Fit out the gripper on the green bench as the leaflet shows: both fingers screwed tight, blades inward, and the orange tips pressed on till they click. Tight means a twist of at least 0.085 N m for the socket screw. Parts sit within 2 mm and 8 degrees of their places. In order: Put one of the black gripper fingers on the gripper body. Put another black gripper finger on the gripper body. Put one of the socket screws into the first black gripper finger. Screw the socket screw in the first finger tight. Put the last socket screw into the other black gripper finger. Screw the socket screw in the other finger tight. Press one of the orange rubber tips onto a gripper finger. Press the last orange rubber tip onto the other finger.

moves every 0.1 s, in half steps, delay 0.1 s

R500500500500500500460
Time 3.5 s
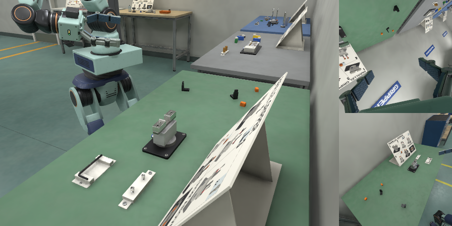C529 R459537457597516518488468594138e403460502

R502500502496500501460
R504502501488498500460
R517504505474494501460
R534508508460492501460
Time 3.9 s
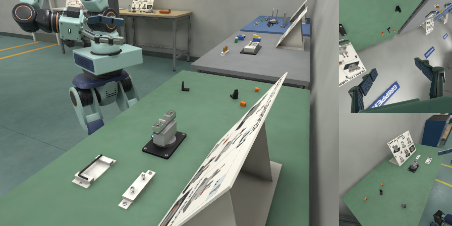C529 R460537458597518518486479597106e404459503

R553512515446488503460
R568516519436484503460
R577518521431482502463
R579520521430480504500
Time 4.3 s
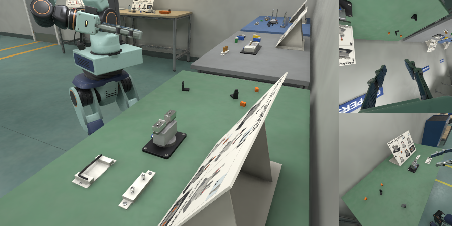C529 R474541462594528518475523594048e410456508

R581520522430476504500
R581522522432474504500
R583524522432472504500
R583524522434472503500
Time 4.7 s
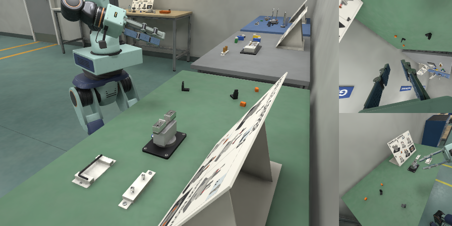C529 R492545466590541518458564564040e417453513

R585524524433470502500
R583526524436468503500
R583528522436466503500
R585528522436462503500
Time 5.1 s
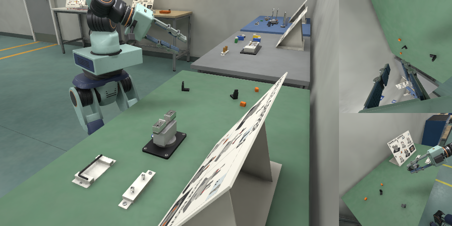C529 R511551472584551517446583513040e423453514

R583530522440462504500
R585532522438460505500
R585532522440458504500e523514468
R585534522442456504500e527518459
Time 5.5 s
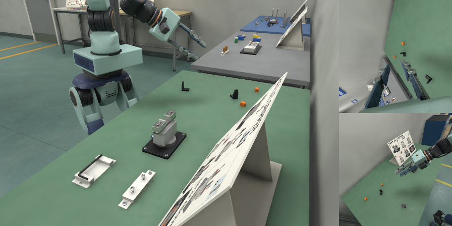C529 R530558477577562516448575459040e428455509

R585538520444454504500e539522459
R585540522444452504500
R583542522446452505500
R581546520448450505500
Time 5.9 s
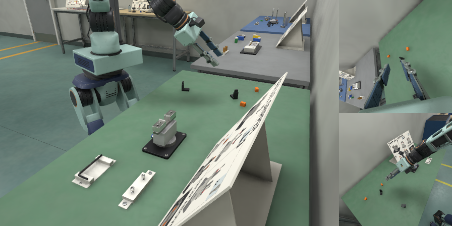C529 R548567482569571515470547417040e439461500

R578554519450448505500
R576562519450446505500
R566568517456450506500
R551572511464456504500
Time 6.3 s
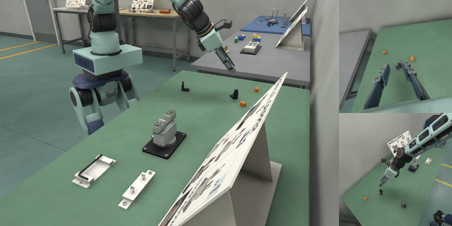C529 R564580487560579514506513401040e457469497

R531562505474470503500
R514544502484484503500
R504524499492492501500
R500510500
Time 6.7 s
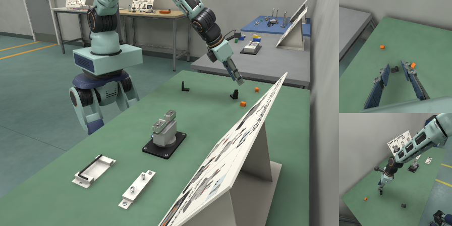C529 R569590488556582513523500403040e466475495

hold
hold
R500502500
R500510502500502500500
R501520506500504500500
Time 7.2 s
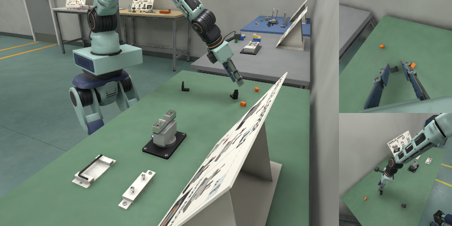C529 R569591487556582513523500403040e466476494

R501536508
R501546506
R500546500
R500540498
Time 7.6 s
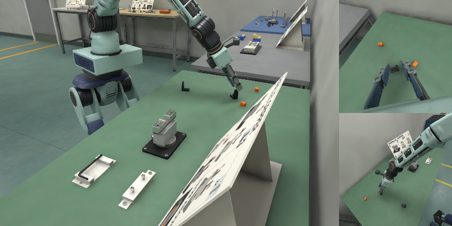C529 R569599489556582512521500402040e469481491

R500530500
R500520500
R500510500
hold
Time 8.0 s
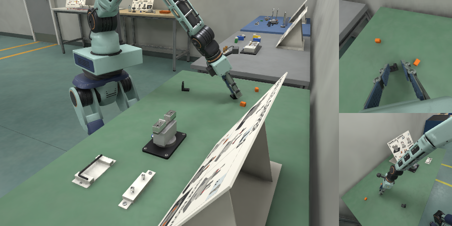C529 R569605489556582512521500402040e470484488

hold
R498500500500500500460
hold
R500500500
